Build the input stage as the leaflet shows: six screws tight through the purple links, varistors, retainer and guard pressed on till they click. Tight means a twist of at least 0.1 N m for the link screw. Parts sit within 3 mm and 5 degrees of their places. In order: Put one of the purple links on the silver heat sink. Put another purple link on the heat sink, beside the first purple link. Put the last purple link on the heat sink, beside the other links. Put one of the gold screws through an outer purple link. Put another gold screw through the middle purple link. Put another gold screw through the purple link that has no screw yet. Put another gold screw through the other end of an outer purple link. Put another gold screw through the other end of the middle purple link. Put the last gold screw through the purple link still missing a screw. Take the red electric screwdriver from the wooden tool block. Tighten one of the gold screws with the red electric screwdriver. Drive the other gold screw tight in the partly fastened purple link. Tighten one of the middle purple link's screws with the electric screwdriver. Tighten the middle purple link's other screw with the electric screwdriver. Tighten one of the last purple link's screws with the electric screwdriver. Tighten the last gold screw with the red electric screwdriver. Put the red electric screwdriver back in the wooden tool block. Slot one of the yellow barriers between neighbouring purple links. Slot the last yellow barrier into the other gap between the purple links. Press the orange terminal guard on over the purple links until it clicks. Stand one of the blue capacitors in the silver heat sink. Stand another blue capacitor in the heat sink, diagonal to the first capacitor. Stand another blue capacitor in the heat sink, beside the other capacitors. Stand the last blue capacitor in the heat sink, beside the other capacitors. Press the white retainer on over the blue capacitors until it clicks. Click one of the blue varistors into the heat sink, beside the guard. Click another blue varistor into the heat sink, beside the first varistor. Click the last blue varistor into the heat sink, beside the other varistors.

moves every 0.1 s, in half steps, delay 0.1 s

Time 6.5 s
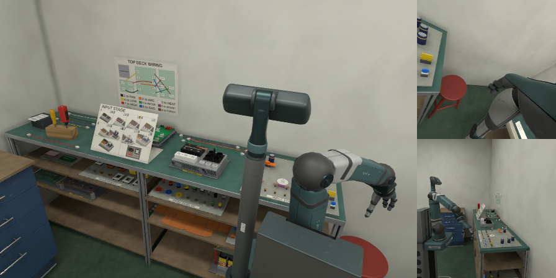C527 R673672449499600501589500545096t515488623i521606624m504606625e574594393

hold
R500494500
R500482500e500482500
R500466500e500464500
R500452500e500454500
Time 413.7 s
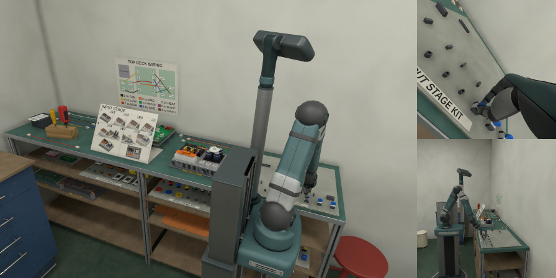C527 R632707510523597499536492593000t516538624i516555626m506544570e590578451

R500488500
R500470500t501507498m500500497
R504446498
R510426493496502502500
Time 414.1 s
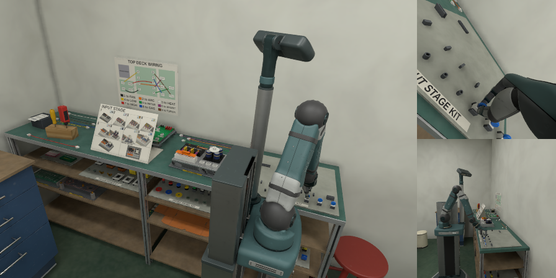C527 R632703510523597499536492593000t516538624i516554625m506544566e586576446

R517418491492504504500m500500497
R520420490491504506500
R516440492492502504500
R508470496
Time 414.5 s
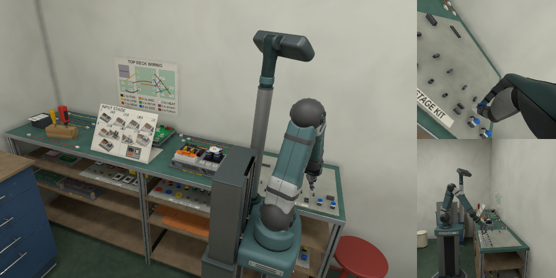C527 R636687509521598494538498592000t516538624i517554625m507544563e579572435

hold
hold
hold
R501500498
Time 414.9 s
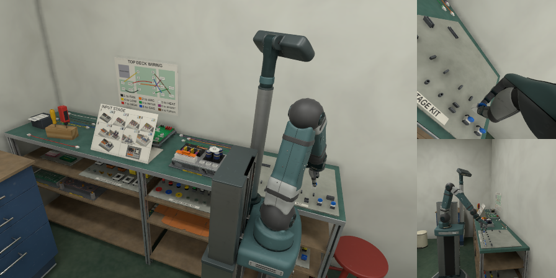C527 R636685508520598492538499592000t516538624i517554625m507544563e579572435

hold
R501502498
hold
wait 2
B499500500
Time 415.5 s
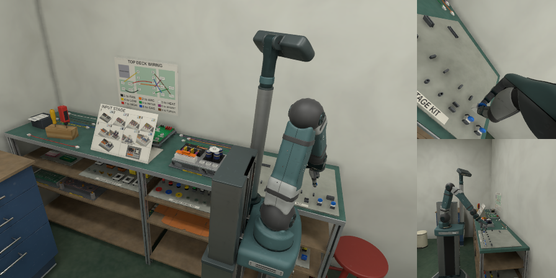C527 R636686508521598492538499592000t516538624i517554625m507544563e579572435

B494500500
B486500500
B478500500
B470500500
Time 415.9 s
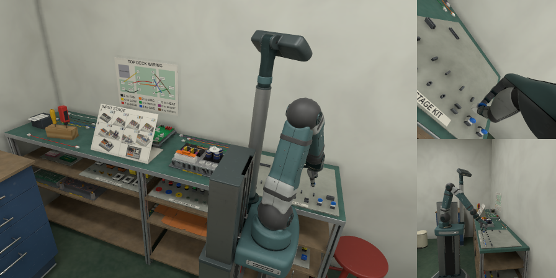C527 R632686510520598492538499592000t516538624i517554625m507544563e574572437

B463500500
B457500500
B451500501
B445500501
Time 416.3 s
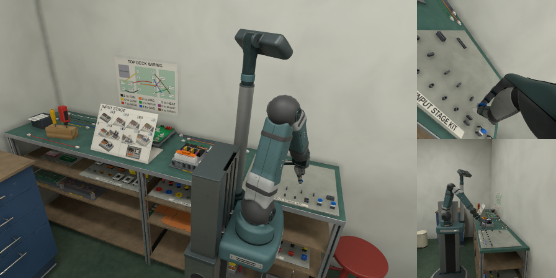C527 R616686515520598492538499592000t516538624i517554625m507544563e558572442

B439500500
B434500500
B431500500
B428500500
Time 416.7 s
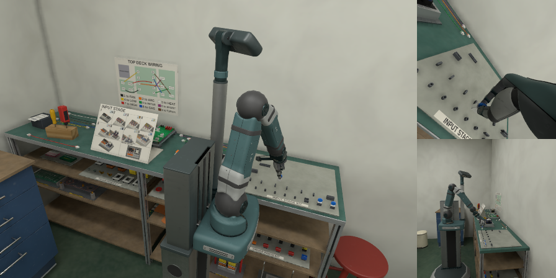C527 R591686524521598492538499592000t516538624i517554625m507544563e534572451

B425500500
B423500500
B423500500
B423500500
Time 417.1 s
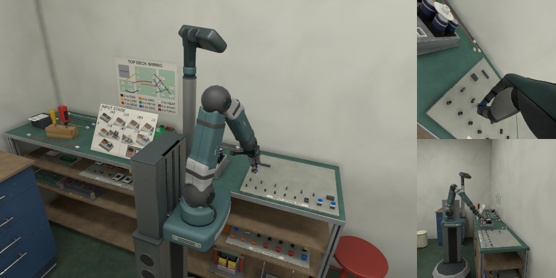C527 R562686535521598492538499592000t516538624i517554625m507544563e505572462

R503500500 B424500500
B425500500
B427500500
B430500500
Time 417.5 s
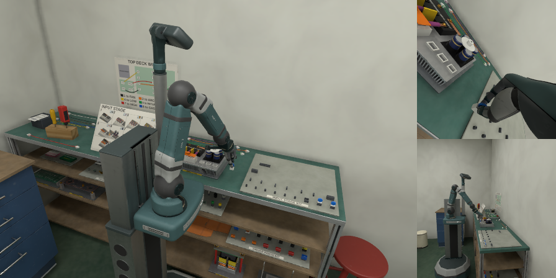C527 R534686546521598492538499592000t516538624i517554625m507544563e476572472

B435500500
B440500500
B444500500
B449500500
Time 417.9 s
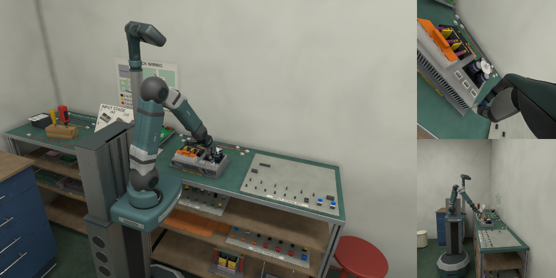C527 R510686554521598492538499592000t516538624i517554625m507544563e452572481

B456500500
Rt502508498i501493498m500501499 B463500500
B470500500
B478500500
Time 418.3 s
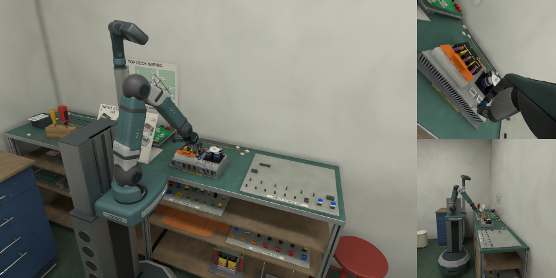C527 R495686560521598492538499592000t516538624i516555626m507545563e437572487

B486500500
B493500500
hold
hold
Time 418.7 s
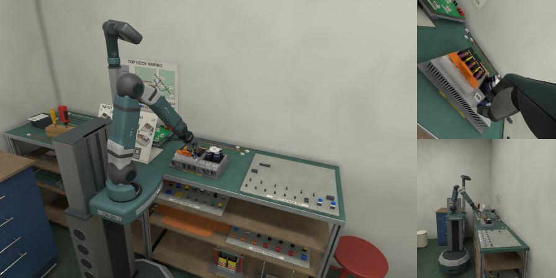C527 R491686561521598492538499592000t516538624i516555626m507545562e434572488

hold
hold
hold
hold
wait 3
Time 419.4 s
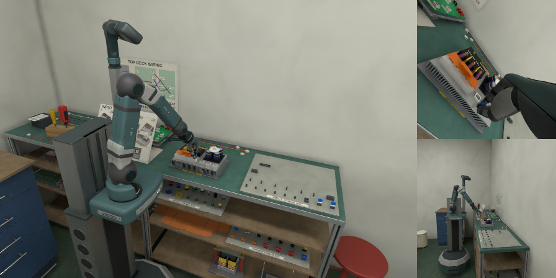C527 R491686561521598492538499592000t516538624i516555626m507545562e434572488

R497500500
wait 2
R500498500
R504496505
R521488529503502500500
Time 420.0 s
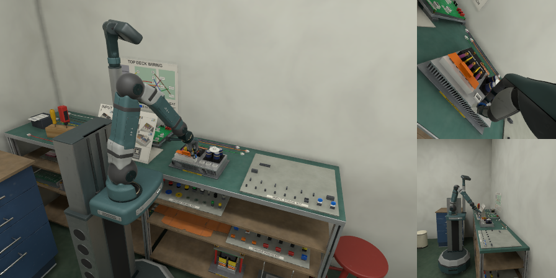C527 R491685561520598492538499592000t516538624i516555626m507545562e434572488

R540484553506502499500
R546508562507502498500
R539538555506502499500
R523550533
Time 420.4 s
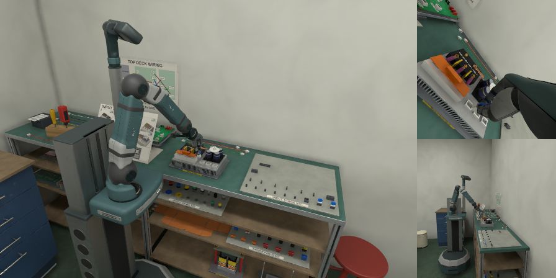C527 R498686571521598495540496592000t516538624i516555626m507545562e441575497

R508542513
R500522500
R498508499
R500500500501500498500
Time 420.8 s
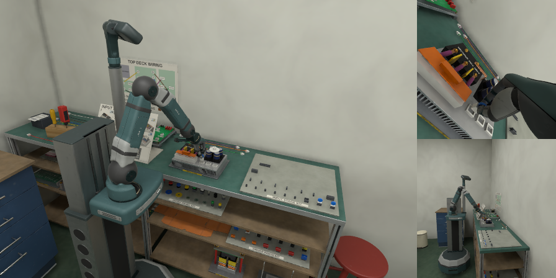C527 R500692574521598496540495591000t516538624i516555626m507545562e444577501

hold
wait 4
R501500498
hold
R501504498
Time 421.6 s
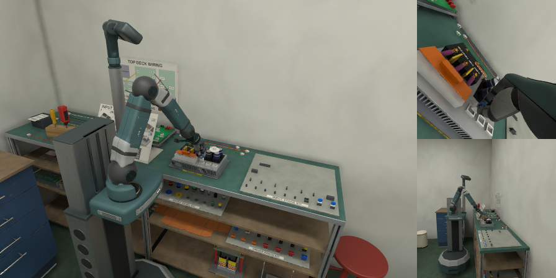C527 R500693574521598496540495591000t516538624i516555626m507545562e444577501

R501506498
R501508498
R501510498
R500512500
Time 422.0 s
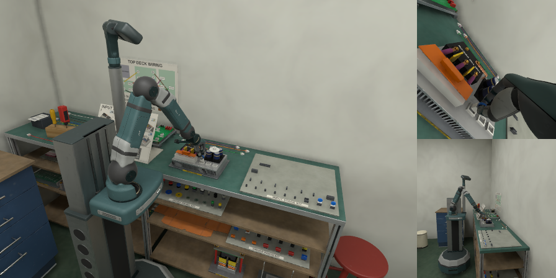C527 R501694574521598496540495591000t516538624i516555626m507545562e445578502

R500514500
hold
hold
R498500499
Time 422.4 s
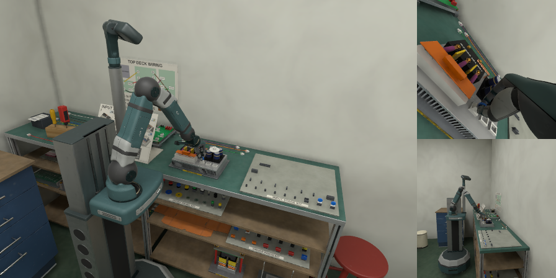C527 R501696574521598496540495591000t516538624i516555626m507545562e446578503

hold
hold
R500504500
R500510500
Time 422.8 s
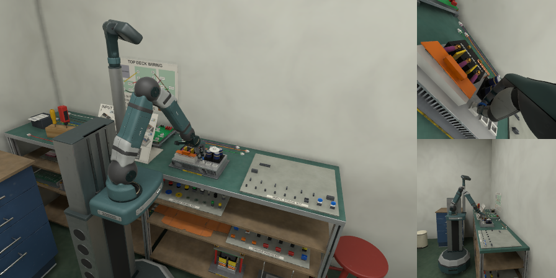C527 R501696574521598496540495591000t516538624i516555626m507545562e446578503

R500514500
R501516498
R501520498
R500520500
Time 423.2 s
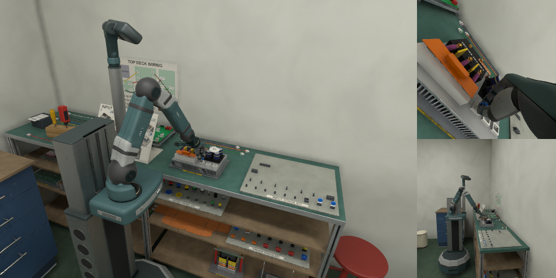C527 R501698574522598497540494591000t516538624i516555626m507545562e447579504

hold
Rt500505498m500500501
R501518498499502502500
Ri501493498m500500502
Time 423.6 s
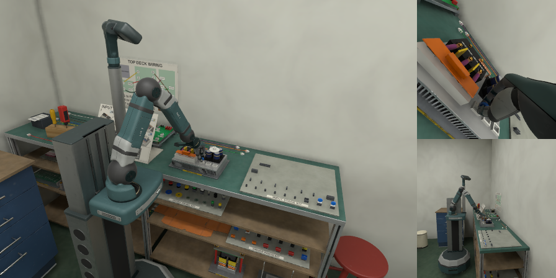C527 R501698574522598497540494591000t515538624i516554625m507545563e447579505

hold
hold
R498510499
R498502499
R500496497
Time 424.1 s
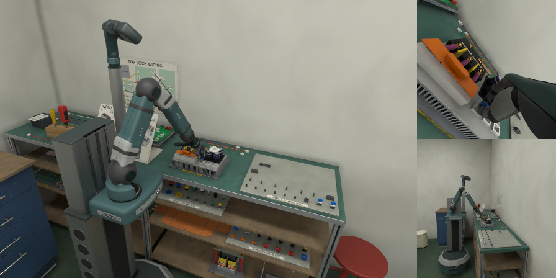C527 R501698574521598497541494591000t515537624i516554626m507545564e447579504

R501490498
Rt500507498i501492497
R500492500
hold
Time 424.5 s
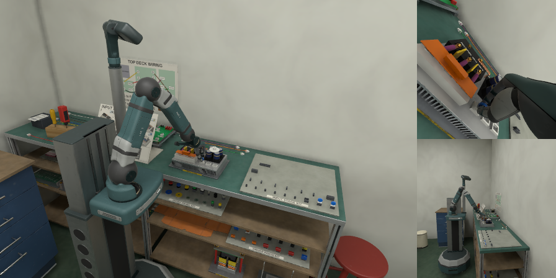C527 R501697574521598496541495591000t516537624i516554626m507545564e446579504

Rm500500499
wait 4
R498496499500500500500t500504499i501496499
Rt500501500i500501500
Rt500498500i500502500
Rt500496500i499504500
Rt500494500i499507500m500500502
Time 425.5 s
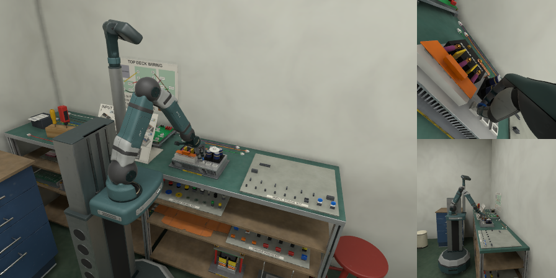C527 R501697574521598497541494591000t515536624i516556626m507545564e446578503

Rt500496500m500501504
Rm500499506
Rm500499504
Rm500498505
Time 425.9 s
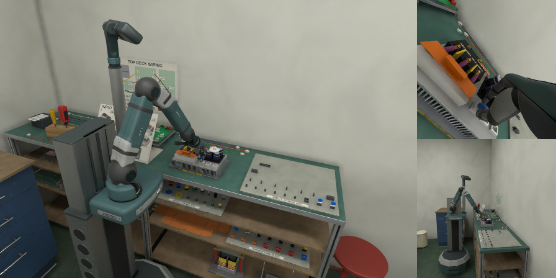C527 R501697574521598496541495591007t515532624i515562626m507545568e446578503

Rm500499504
hold
Rm500500502
hold
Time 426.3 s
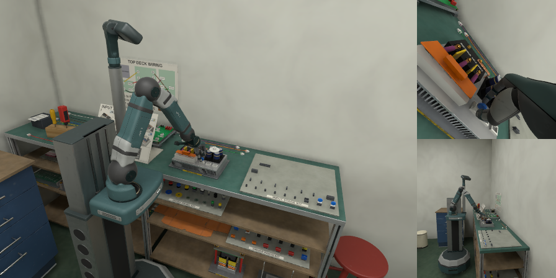C527 R501697574521598496541495591006t515531624i515563626m507543573e446578503

R501488498
R500470500m499500501
R491458486501500498500
R473464462501498496500
R461476443502496494500
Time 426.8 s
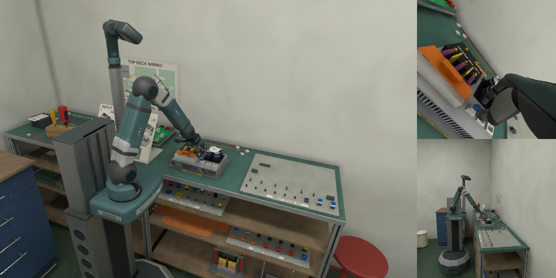C527 R499691572522598497541494591006t515531624i515563626m506543574e441575497

R456488436502496494500
R465496451501498496500
R484500475
hold
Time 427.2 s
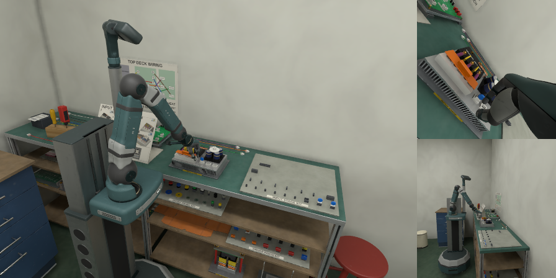C527 R492688561526597499538491592006t515531624i515563626m506543574e435572489

hold
R500500500
B501500500
B506500500
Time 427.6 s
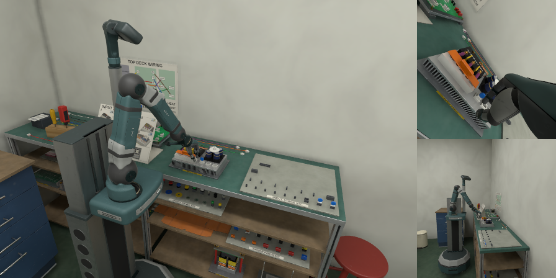C527 R492688561526597498538491592006t515531624i515563626m506543574e435572489

R500500500 B513500500
B521500500
B528500500
B535500500
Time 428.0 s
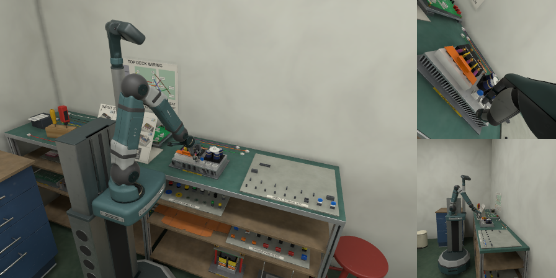C527 R497688559526597498538492592006t515531624i515563626m506543574e442572487

B541500500
B547500500
B553500500
B558500500
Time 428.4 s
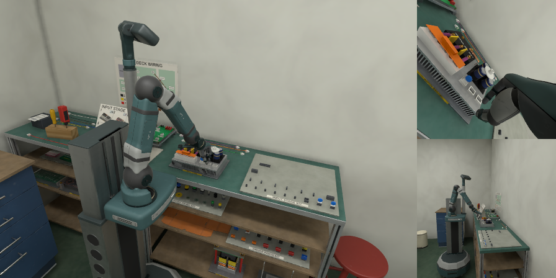C527 R514688553525597498538492592006t515531624i515563626m506543574e460572480

B563500500
B567500500
B571500500
B574500500
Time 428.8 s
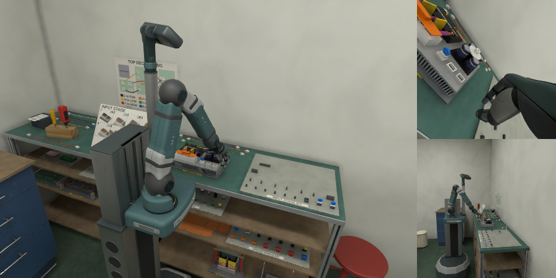C527 R538688544525597498538492592006t515531624i515563626m506543574e485572471

B576500500
B577500501
B577500501
B577500500
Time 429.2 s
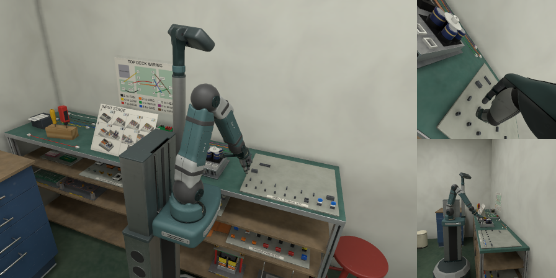C527 R567688534525597498538492592006t515531624i515563626m506543574e514572461

B577500500
B576500500
B574500500
B571500500
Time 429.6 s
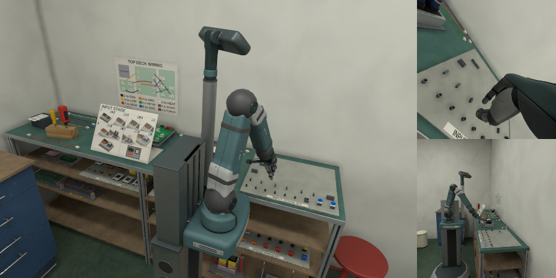C527 R597689523525597498538492592006t515531624i515563626m506543574e543572450

B567500500
B563500500
B559500500
B554500500
